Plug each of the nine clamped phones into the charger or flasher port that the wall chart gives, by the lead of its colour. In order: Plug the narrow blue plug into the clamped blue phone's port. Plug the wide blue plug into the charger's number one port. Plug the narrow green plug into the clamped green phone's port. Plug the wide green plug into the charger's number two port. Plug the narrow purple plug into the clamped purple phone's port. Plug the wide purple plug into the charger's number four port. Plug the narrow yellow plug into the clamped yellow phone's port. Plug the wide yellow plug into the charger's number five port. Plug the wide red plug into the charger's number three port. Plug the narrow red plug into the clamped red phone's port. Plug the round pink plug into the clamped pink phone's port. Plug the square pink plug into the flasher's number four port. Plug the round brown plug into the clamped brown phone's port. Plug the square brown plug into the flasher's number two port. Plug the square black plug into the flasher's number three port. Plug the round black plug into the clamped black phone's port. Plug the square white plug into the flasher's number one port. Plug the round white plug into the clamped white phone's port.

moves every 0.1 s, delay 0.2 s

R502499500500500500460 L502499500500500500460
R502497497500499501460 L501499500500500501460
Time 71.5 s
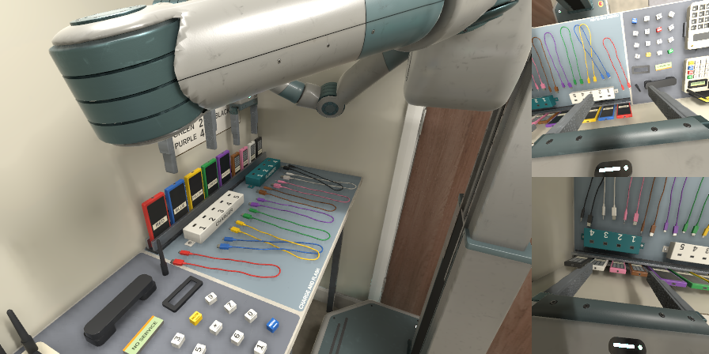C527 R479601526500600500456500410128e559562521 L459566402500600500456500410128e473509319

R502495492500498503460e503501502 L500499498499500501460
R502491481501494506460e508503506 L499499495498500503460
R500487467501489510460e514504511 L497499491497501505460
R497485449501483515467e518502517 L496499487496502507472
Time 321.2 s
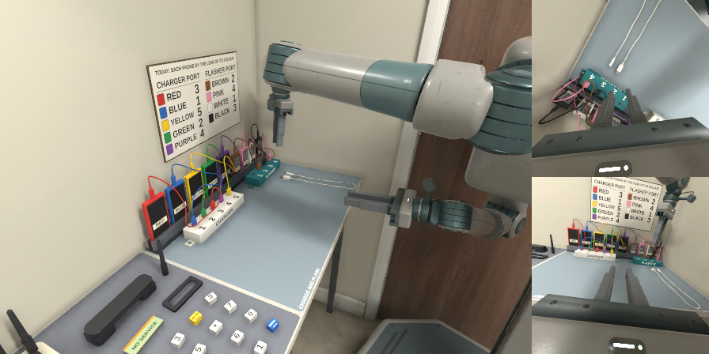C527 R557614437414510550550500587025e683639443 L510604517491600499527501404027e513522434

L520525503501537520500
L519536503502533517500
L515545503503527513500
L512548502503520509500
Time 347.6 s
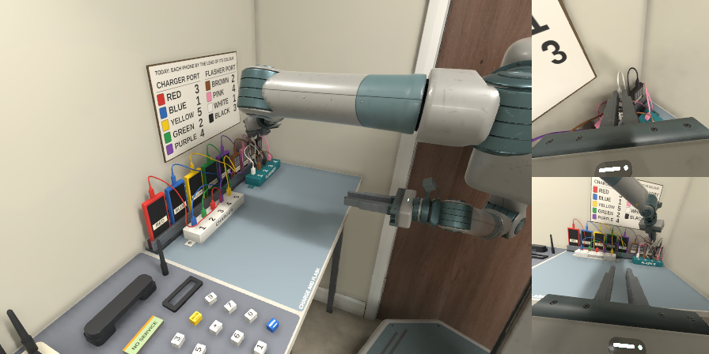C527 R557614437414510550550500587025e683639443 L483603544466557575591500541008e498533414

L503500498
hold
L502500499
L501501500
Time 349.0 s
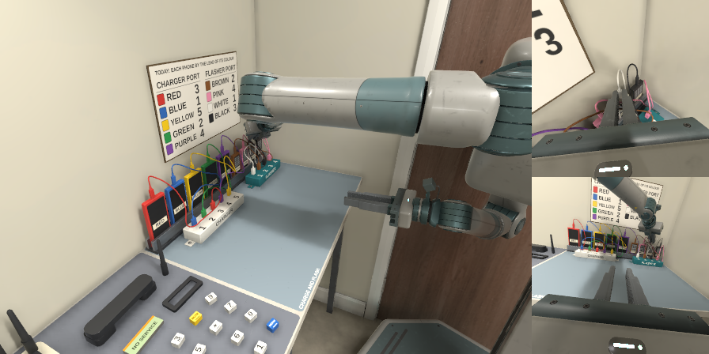C527 R557614437414510550550500587025e683639443 L483605543467556576591500541008e498536413

L501512500499500499500
L501512500
L501512500499500498500
L501511500498500497500
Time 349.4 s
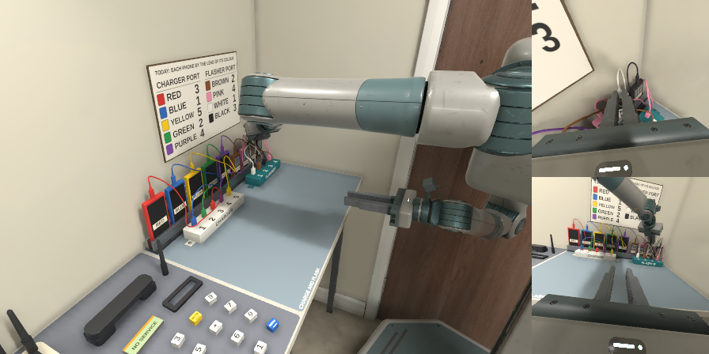C527 R557614437414510550550500587025e683639443 L483606543467557575591499541008e499537414

L501511500498500498500
L502509500498500501500
L502504500e502500503
L502503500e502499503
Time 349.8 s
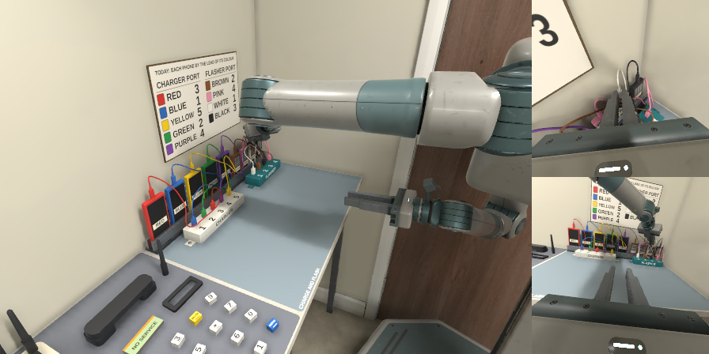C527 R557614437414510550550500587025e683639443 L483608543468557576591498540008e499538414

Le502496503
hold
hold
hold
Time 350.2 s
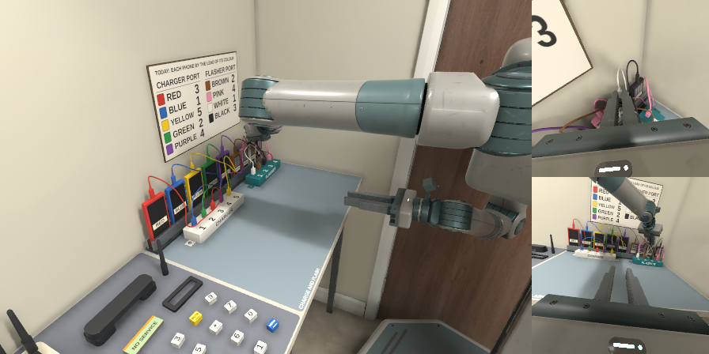C527 R557614437414510550550500587025e683639443 L483608543467557575591500541008e499538414

L502500500500500500500
L502497500
hold
hold
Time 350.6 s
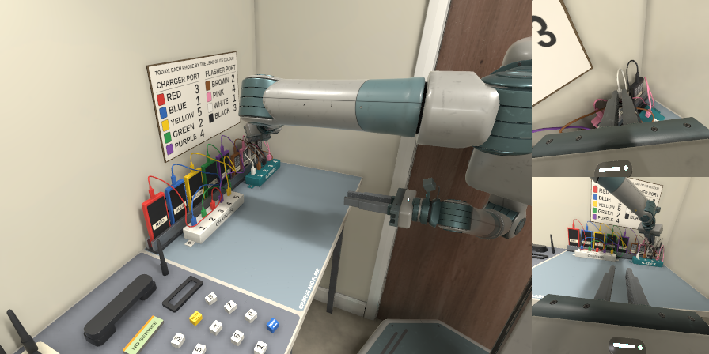C527 R557614437414510550550500587025e683639443 L483608543466557575591500541008e499538414

hold
L502497500500501501522
hold
hold
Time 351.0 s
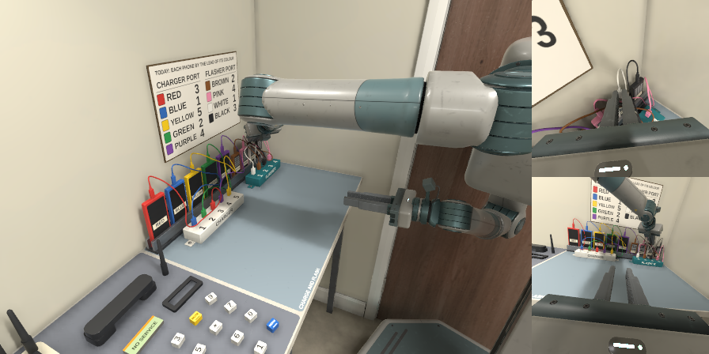C527 R557614437414510550550500587025e683639443 L483608543466557575591500541008e499537414

L500499499500500500500
L500499499
L501496497
L503491495
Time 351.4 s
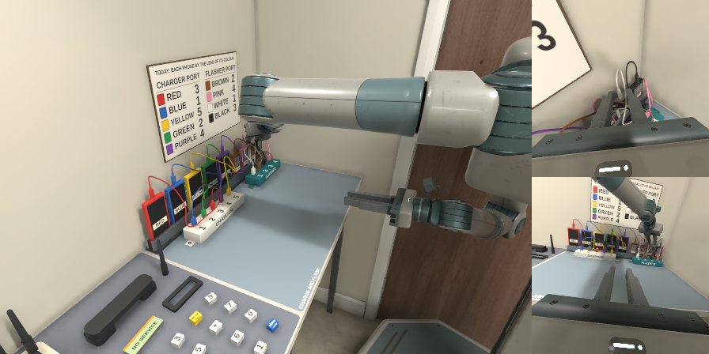C527 R557614437414510550550500587025e683639443 L483607544467557575592500540030e499537414

L505483490
L508475485e492482488
L509468481e491475482
L511465478e491474482
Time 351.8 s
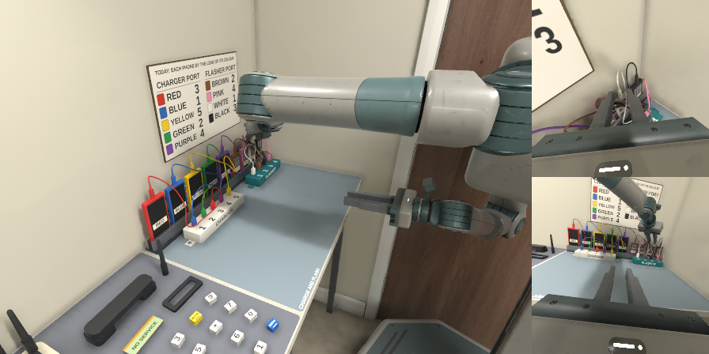C527 R557614437414510550550500587025e683639443 L484604542467557575592500540030e498536413

L515469475499498499500e492476482
L519475472497496498500e494478485
L527484467495493497500e496479488
L534492461493491497500e498481492
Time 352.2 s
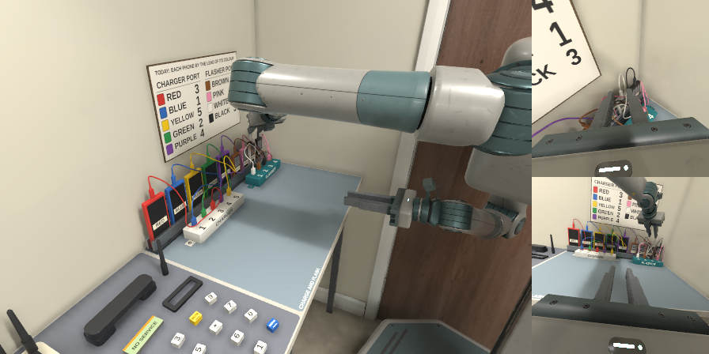C527 R557614437414510550550500587025e683639443 L487594535466557575591500541030e495528406

L543498455491488496500e501484499
L547501450490487495500e502485501
L546501451490486494500e503486504
L542502455491488495500e504487506
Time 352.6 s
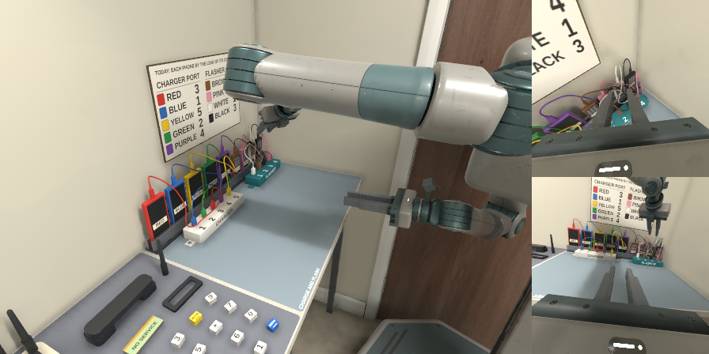C527 R557614437414510550550500587025e683639443 L498592523461563567587500550030e494522403

L532501466493490496500
L523501476495493497500
L514501487
L507500493498498499500
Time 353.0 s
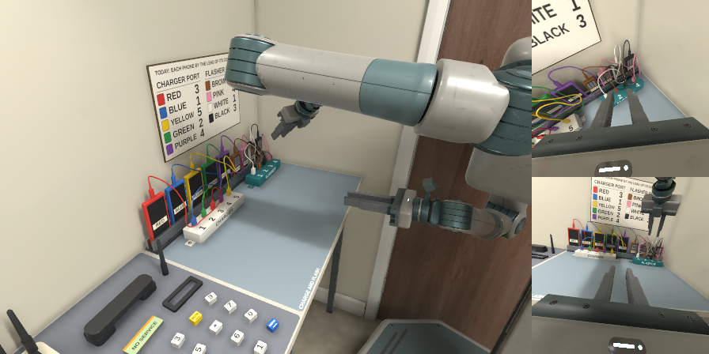C527 R557614437414510550550500587025e683639443 L510592509457571556579500561030e495518404

hold
hold
hold
hold
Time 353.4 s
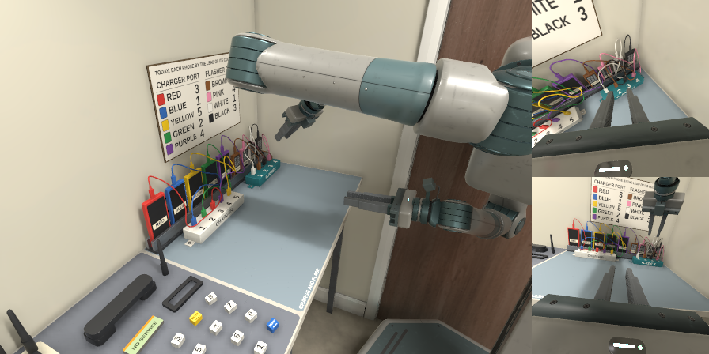C527 R557614437414510550550500587025e683639443 L512593507457572554578500563030e495517405

hold
hold
L502499500
hold
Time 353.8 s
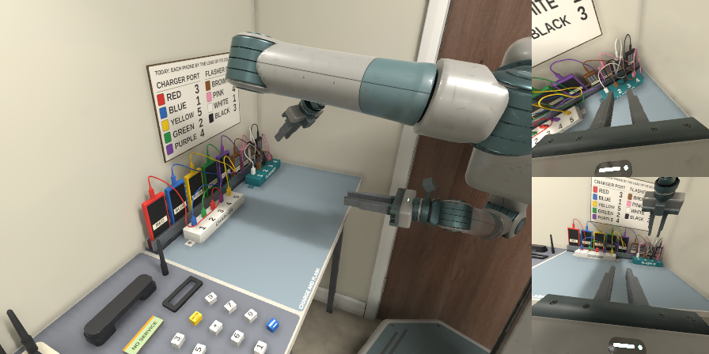C527 R557614437414510550550500587025e683639443 L512593507457573554578500563030e495517405

hold
hold
hold
hold
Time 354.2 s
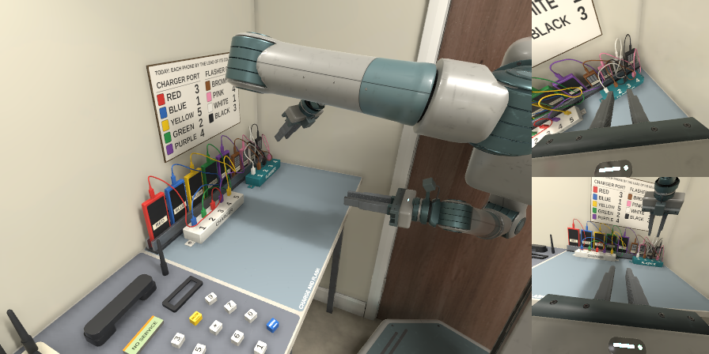C527 R557614437414510550550500587025e683639443 L512593507457573554578500563030e495517405

done
